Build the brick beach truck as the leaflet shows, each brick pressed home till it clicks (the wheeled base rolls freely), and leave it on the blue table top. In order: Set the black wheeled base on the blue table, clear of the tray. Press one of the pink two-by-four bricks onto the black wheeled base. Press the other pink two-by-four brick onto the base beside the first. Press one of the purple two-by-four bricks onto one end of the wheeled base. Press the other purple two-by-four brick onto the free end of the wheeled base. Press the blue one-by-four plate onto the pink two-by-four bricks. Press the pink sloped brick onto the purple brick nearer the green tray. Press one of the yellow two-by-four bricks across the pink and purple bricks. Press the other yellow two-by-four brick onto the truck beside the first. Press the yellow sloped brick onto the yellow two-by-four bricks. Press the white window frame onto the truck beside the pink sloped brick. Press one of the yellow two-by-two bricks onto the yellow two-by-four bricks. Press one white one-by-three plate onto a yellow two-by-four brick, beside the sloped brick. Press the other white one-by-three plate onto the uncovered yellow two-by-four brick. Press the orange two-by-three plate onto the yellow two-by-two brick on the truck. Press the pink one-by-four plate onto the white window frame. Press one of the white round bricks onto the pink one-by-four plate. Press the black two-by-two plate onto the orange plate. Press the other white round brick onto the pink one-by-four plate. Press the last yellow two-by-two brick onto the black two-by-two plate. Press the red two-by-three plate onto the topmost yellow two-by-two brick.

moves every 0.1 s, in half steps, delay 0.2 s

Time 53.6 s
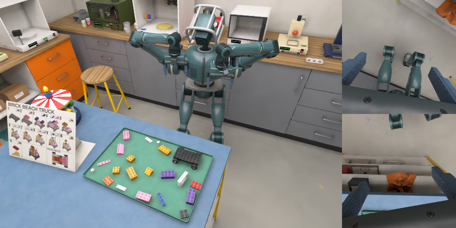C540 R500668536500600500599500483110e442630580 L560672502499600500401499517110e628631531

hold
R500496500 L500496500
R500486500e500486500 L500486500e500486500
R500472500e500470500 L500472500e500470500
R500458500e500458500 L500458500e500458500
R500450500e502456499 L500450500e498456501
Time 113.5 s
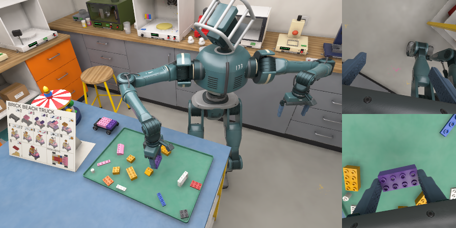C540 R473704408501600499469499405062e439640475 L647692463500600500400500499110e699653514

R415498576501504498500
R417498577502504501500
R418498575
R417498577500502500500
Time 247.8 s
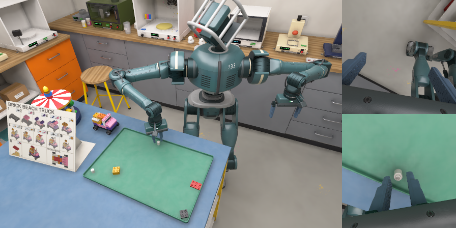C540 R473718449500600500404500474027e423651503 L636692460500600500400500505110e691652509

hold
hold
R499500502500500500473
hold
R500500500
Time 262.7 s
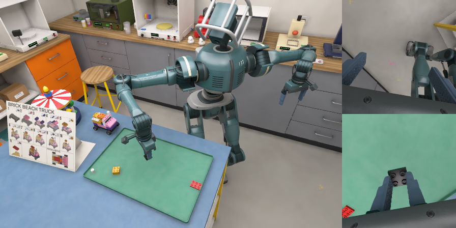C540 R463702415500600500446500584024e433646484 L657692490500600500404500473110e694652554

R426484582502482499500e502488600
R425484580500480500500e509490593
R424484579500480500500e514494589
R423484577501480502500e518494581
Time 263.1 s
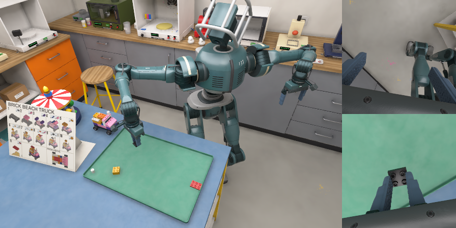C540 R448699433501600500435501576024e432643506 L657692490500600500404500473110e694652554

R420484577501482502500e522494576
R419484575500482500500e523496568
R417484576500480500500e523496558
R418484574501480502500e520500547
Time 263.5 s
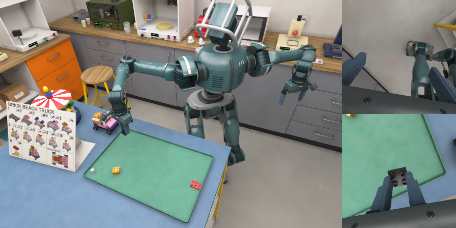C540 R432696450501600500424501565024e436642524 L657692490500600500404500473110e694652554

R418484574501480502500e519500539
R419484575500480500500e517498532
R420484574500482500500e515496526
R418484574501484502500e511496519
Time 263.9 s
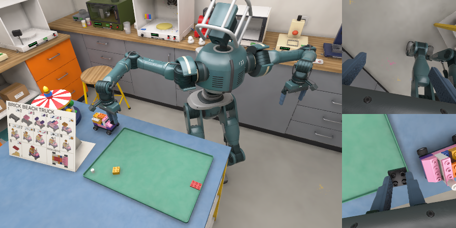C540 R412692468501600499415501553024e441641537 L657692490500600500404500473110e694652554

R421488571501488502500e506502511
R432500563501492502500
R447514549
R470514527
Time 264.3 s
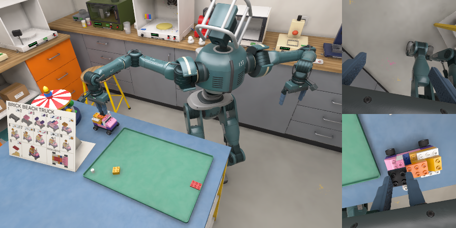C540 R397689481501600499410501544024e442641540 L657692490500600500404500473110e694652554

R490504507
hold
hold
hold
